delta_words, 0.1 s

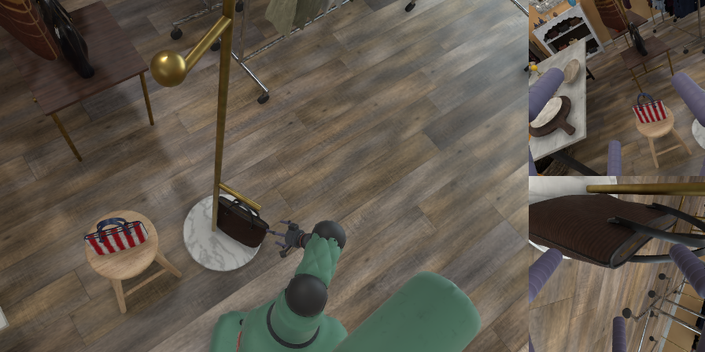R 284 1922 580, -68 61 40, -71 -69 -15, 102. L -78 1013 6, -46 14 88, 88 -5 47, 102. Camera 2285, 11 91 40, 99 -12 0

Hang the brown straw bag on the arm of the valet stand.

R left 3 down 3 away 2 L right 0 tipaway 0
